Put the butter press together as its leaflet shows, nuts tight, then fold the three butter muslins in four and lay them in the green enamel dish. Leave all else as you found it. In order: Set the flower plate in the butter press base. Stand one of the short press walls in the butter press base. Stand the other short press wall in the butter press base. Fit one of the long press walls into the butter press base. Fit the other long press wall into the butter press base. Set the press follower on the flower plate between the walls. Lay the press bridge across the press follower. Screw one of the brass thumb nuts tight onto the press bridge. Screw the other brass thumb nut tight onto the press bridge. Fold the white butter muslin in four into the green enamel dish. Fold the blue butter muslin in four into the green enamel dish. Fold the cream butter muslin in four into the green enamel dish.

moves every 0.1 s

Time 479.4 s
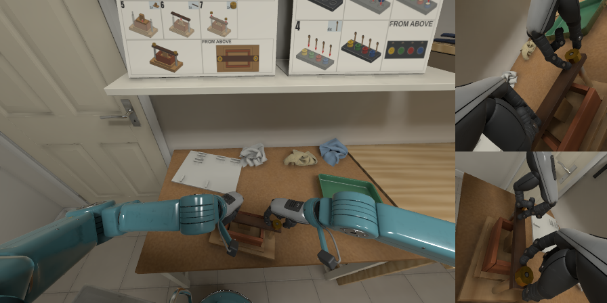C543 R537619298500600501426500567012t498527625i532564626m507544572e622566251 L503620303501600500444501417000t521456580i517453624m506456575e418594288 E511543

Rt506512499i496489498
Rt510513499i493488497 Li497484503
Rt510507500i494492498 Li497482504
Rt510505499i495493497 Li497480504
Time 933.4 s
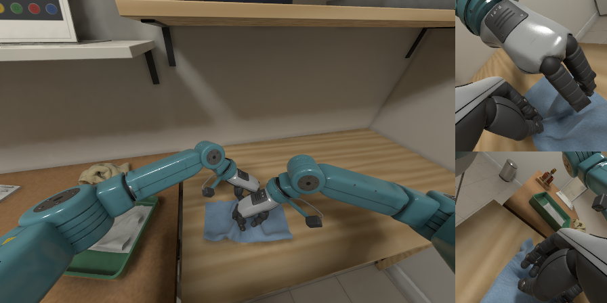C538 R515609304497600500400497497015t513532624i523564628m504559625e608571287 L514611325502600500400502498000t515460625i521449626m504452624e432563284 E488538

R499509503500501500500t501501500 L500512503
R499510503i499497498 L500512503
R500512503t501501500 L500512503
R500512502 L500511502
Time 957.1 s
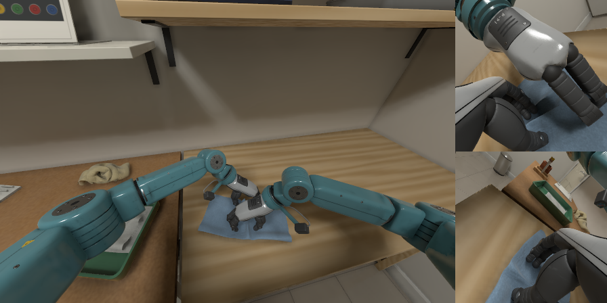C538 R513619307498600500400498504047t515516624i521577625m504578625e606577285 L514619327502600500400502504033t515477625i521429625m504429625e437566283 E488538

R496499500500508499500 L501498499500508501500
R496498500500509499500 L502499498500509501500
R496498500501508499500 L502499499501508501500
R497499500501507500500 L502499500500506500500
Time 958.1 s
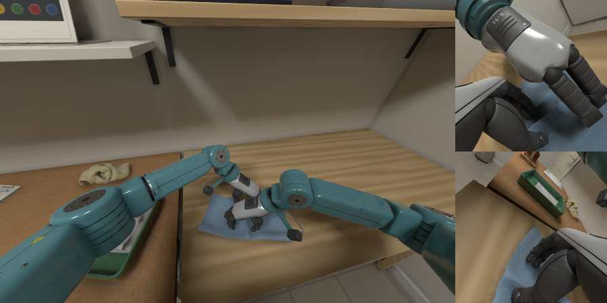C538 R512618307499600500402499518047t515516624i521578625m504578625e604579285 L515618326501600500402501518033t515477625i521429625m504429625e442564284 E488538

R502502501 L502501503500501501500
R502502501500501499500 L503501502
R502501501 L502501502
hold
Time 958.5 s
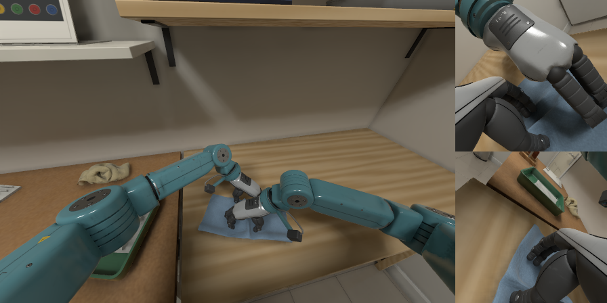C538 R512619308500600500402500520056t515511624i521582625m504582625e605579285 L516619327500600500402500519043t515482625i521424625m504424625e445564284 E488538

hold
hold
R500502500 L501502500
R500504500 L501504500500501500500
R500506500 L501504500
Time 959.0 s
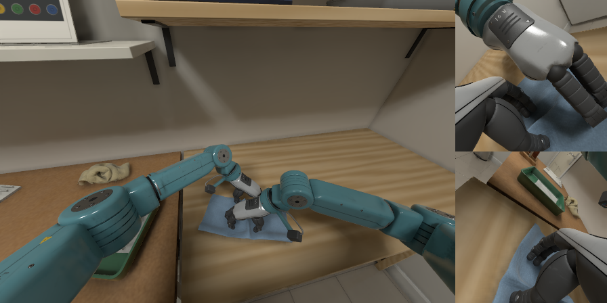C538 R512620308500600500402500520056t515511624i521582625m504583625e605579284 L516620327500600500402500520043t515482625i521424625m504424625e445564284 E488538

R500507500 L500503500
R500506500 L500503500
Rm500500501
R500505500t500501501
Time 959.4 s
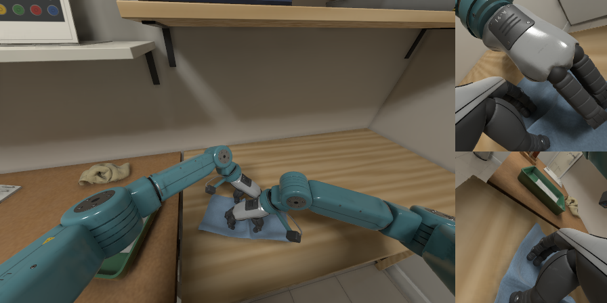C538 R512621308500600501402500519057t515510624i521582625m504582625e605579284 L517620328500600500402500520043t514482625i521424625m504424625e446565284 E488538

R501504500i500501501 Lt501500499
R501503500499501500500m499501501 L499503500m500499500
Rt500502500m499502501
hold
Rt500502500
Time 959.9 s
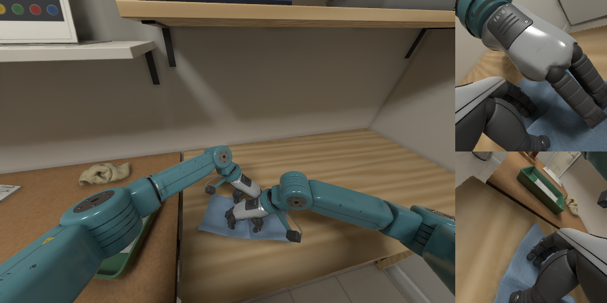C538 R512620308500600500402500520057t515511625i521582626m504582625e605579284 L516620328500600500402500520043t515482624i521424625m504424625e446565284 E488538

L500503501i501499500
R500503500i500500499 L500503501500500500500
Lt501501501
Rt500502500 Lt501500501m500498501
hold
Rm500502501 L499503500
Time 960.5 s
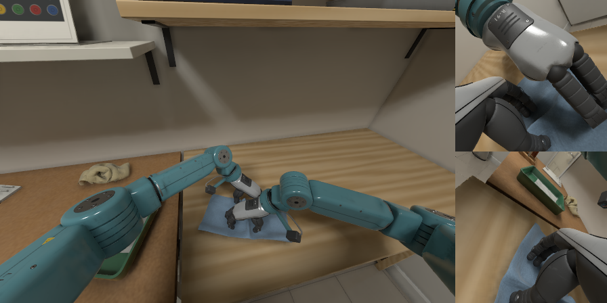C538 R512620308500600500402500520056t515511625i521582625m504582625e605579284 L517620328500600500402500520044t516483625i522424625m504424625e446565284 E488538

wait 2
Li499500500
Lm500499500
Rm500503500 L499503500500500501500
Lt500501500
Rt500502499 Lt500501500
hold
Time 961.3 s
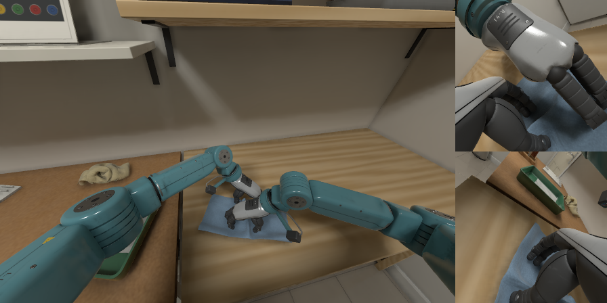C538 R512620308500600500402500520055t515512624i521582625m504583625e605579284 L517620328500600501402500520044t515483625i521423625m504423625e446565284 E488538

L499504500
Rm500502501 L499503500i501501500
Lm500500501
hold
Rt500500501
Rt500499501 Lt499500500
hold
Rt500502500i500498500m500499500 Lt500498500i499502500m500502500
Rt500505500i500495500m500495500 Lt500495500i499505500m500505500
hold
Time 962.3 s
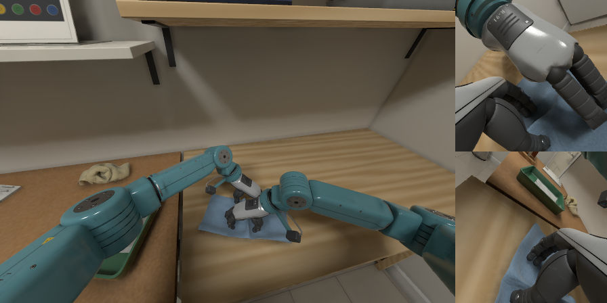C538 R512620308500600500402500520053t515513624i521581625m504582625e605579284 L517620328500600501402500520041t515482625i521426625m504425625e446565284 E488538

Ri500495500m500495500 Lt500495500i500505500m500505500
Rt500504500i500496500m500495500 Lt500495500i500505500m500505500
Rt500504500i500496500m500495500 Lt500495500i500505500m500505500
R501504500t500504500i500496500m500495500 Lt500495500i500505500m500505500
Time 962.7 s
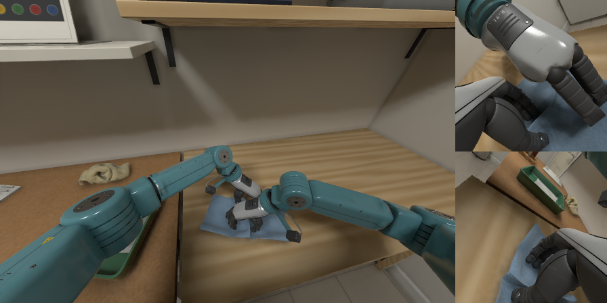C538 R512620308500600500402500520045t515516625i521575625m504576625e605579284 L516620328500600501402499520031t515478625i521432625m504432625e446565284 E488538

Rt500505500i500496500m500495500 Lt500494500i500505500m500505500
R500503500i500496500m500495500 Lt500494500i500505500m500505500
R500503500t500505500i500497500m500495500 Lt500493500i500505500m500505500
Rt500506499i500496500m500495500 Lt500493499i500505500m500505500
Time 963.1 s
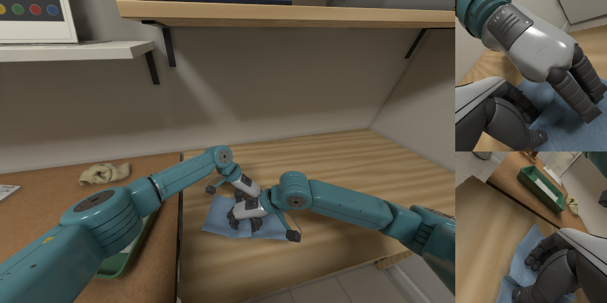C538 R512620308500600500402500520038t515518625i521570625m504570625e605579285 L516620328499600501402499520021t515473625i521438626m504438625e446564284 E488538

Rm500495500 L500503500t500493499i500506500m500505500
Rt500506500i500497500m500495500 Lt501493500i500506500m500505500
Ri500497500m500496500 Li500506500m500505500
Rt500504500i500497500m500496500 Lt500495500i500506500m500505500
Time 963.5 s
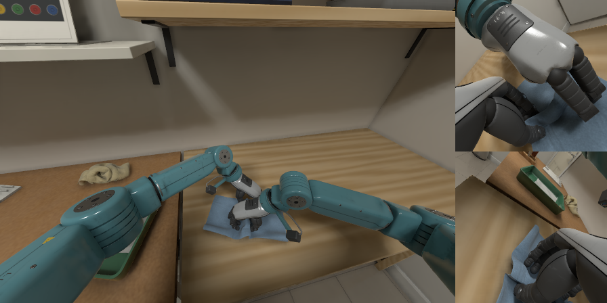C538 R512620308500600500402500520028t515522624i521566625m504565625e605579284 L517620328500600501402499520009t515467625i521444626m504443626e446565284 E488538

R500504499t500505500i500497500m500495500 Lt500493499i500507499m500505499
Rt500506500i500497500m500495500 Lt500492499i500507498m500506499
R500503500i500497500m500495500 Lt500497499i500507498m500505500
Rt501506500i500497501m500495500 Lm500505500
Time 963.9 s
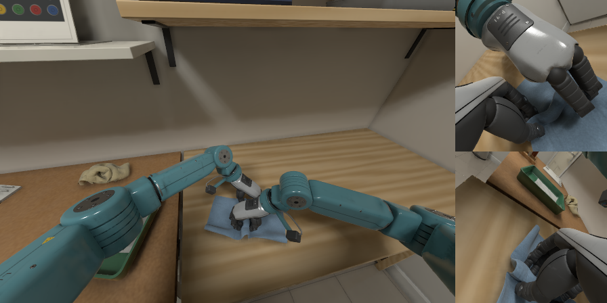C538 R512620308500600500402500520021t514526625i521563625m504559625e605579285 L517620328499600501402499520002t515465625i521449626m504449626e446565284 E488538

Rt501507500i500497501m500495500 Lt501495499i500501500m500501500
Rt501507500i500496500m500495500 Lt502484496i499506498m500503498
Rt500507500i500494500m500495500 Lt503473491i498513494m501506496
Rt500508500i500493500m500495500 Lt504466485i498521490m501510494
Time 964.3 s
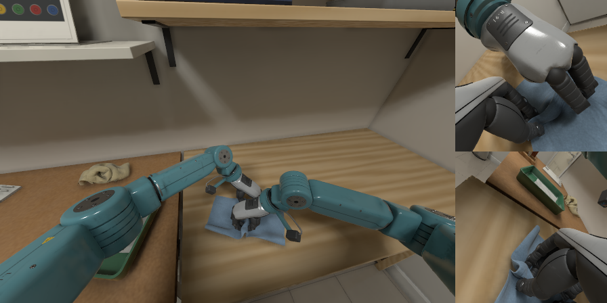C538 R512620308500600500402500520011t515530625i521558626m504554626e605579285 L516620328499600501402499520000t514464625i520449626m504450625e446565284 E488538

Rt500503499i500494500m500494500 Lt504467485
Ri500492499m500494499
R500503499i500492498
R501503499t500504499i500495498m500498499
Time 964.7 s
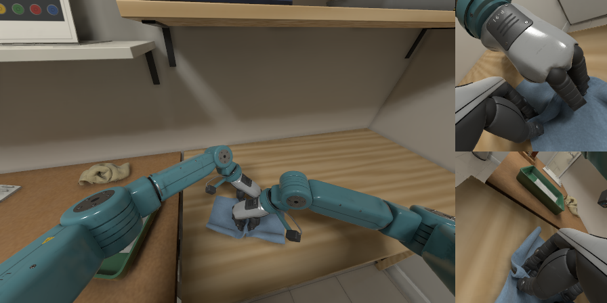C538 R512620308500600500402500520004t515531625i521552626m504549626e605579284 L517620328500600501402499520000t514463625i520449626m504450625e446565284 E488538

Rt501514497i499493497m500496498
R501503500t503525492i499487494m501493496
R501504500t504532487i498481491m501490494
Rt504531486m501489494
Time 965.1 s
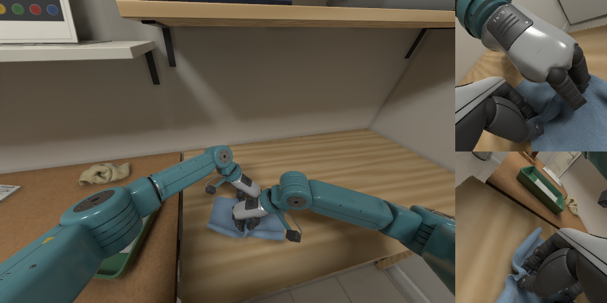C538 R512620308500600500402500520000t515534625i522550625m504549626e605579284 L516620328499600501402499520000t514463625i520449626m504450625e446565284 E488538

hold
Rt504531486i497481491m502488494
R501503499
Rt504532486
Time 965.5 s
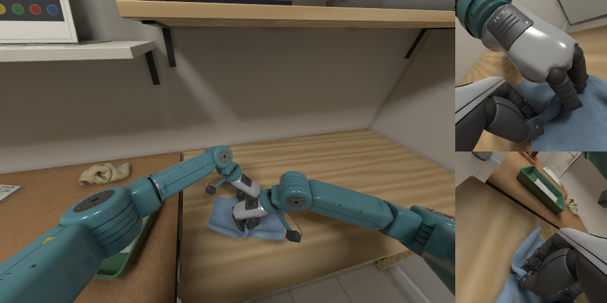C538 R512620308500600500402500520000t515535624i521549625m502549626e605579284 L517620328500600501402499520000t514463625i520449626m504450625e446565284 E488538

Ri497480490
R501504500
hold
Rt504533486
hold
hold
R501503499
hold
hold
R501504500
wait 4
R501503499
hold
hold
R501504500
hold
hold
hold
R501499499 L500498500
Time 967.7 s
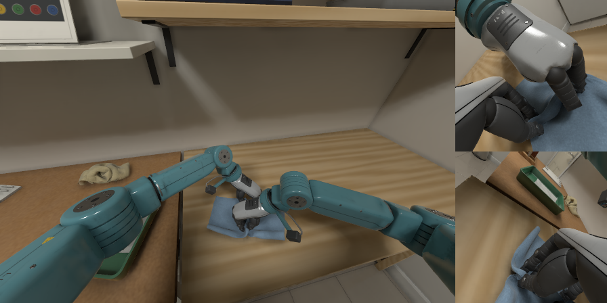C538 R512620308500600500402500520000t515535625i522549625m502549626e605579284 L517620328499600501402499520000t514463625i520449626m504450625e446565284 E488538

R501494499 L500493500e497493502
R500487500 L500486501e496487504
R500482500 L500481500e496486504
R500480500 L500480500
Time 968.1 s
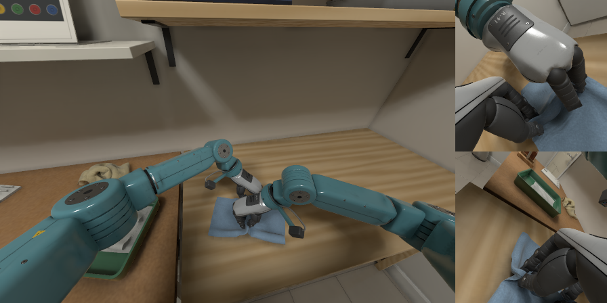C538 R512614308500600500402500520000t515535625i522549625m502549626e605578285 L516614327499600501402499520000t514463625i520449626m504450625e444560285 E488538

R500480500 L500481500
R500480500 L500481501
R500481500 L499481501
R500484500 L499483500
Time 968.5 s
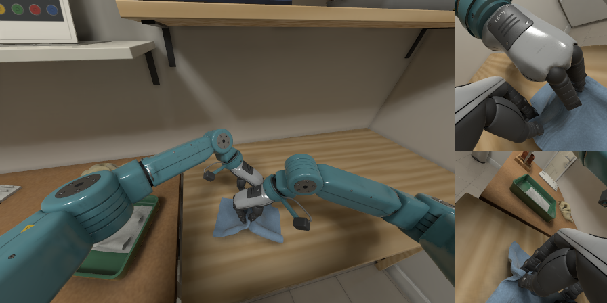C538 R512606308500600500402500520000t515535625i522549625m502549626e604575288 L516606328499600501402499520000t514463625i520449626m504450625e443556286 E488538

R499488500 L500488500e498490502
L500494500e499492502
R500498500
hold
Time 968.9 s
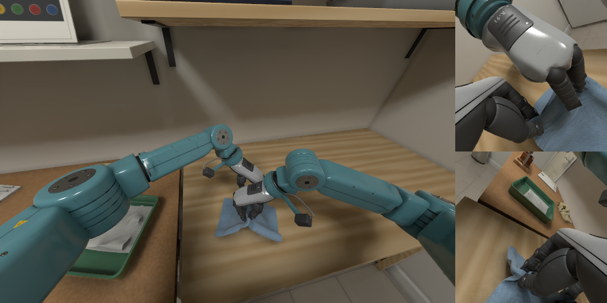C538 R512604308500600500402500520000t515535625i522549625m502549626e604574289 L516604327499600500402499520000t514463625i520449626m504450625e442554287 E488538

hold
hold
R500497500 L500497500
R500493500 L500493500
R500488499500499500500 L500488500
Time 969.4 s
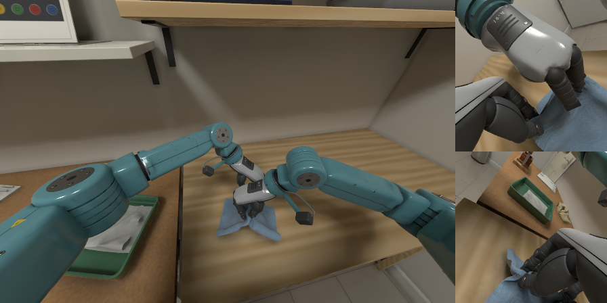C538 R512601308500600500402500520000t515535625i522549625m502549626e604573289 L516601327499600500402499520000t514463625i520449626m504450625e442553287 E488538

R500485499 L500484500499499500500
R500482500 L500482501e498485501
R500481500 L500481501e498482501
R500481499500499500500 L500481500500499499500e497485502
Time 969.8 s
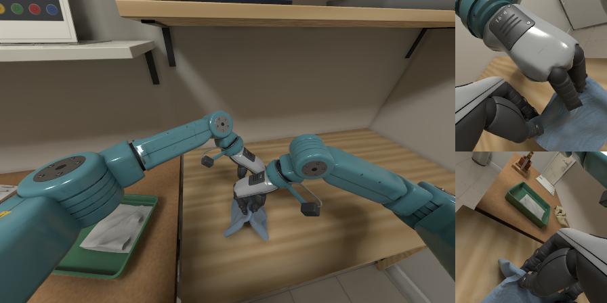C538 R512594308500600500402500519000t515535625i522549625m502549626e603570292 L516593328500600500402500519000t514463625i520449626m504450625e442547288 E488538

R500480499 L500481500
R500480500500498500500 L498481501500499500500
R500480500 L498480500500498500500
R499481499500498500500 L498480500500497500500
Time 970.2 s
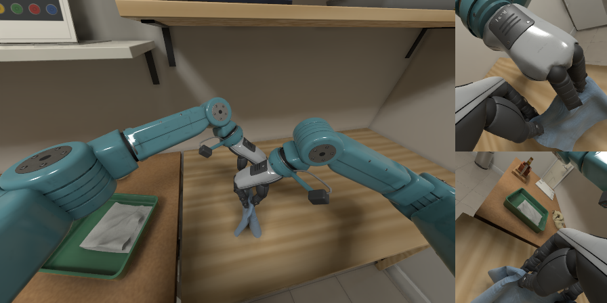C538 R512585308500600500401500517000t515535625i522549625m502549626e602566295 L516585327500600500401500517000t514463625i520449626m504450625e440543288 E488538

R499481499500497500500 L497482500500497500500
R498483498500496500500 L495483499500496500500
R497485497500495500500 L494485498500495500500e488486499
R497488498500496500500 L494488498500496500500e490486499
